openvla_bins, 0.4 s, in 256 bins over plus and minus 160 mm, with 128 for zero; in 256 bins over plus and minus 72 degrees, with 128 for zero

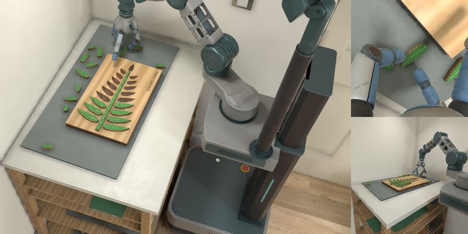R -225 -329 1985, -11 66 75, -95 -30 13, 29, tips 0 -24 157, 124 0 139, 0 24 158, -124 0 138. Base. Camera 1491, 8 -58 -81

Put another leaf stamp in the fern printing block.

125 141 145 128 128 128 45 128 128 128 128 128 128 128 128 128 128 128 128 128 128 128
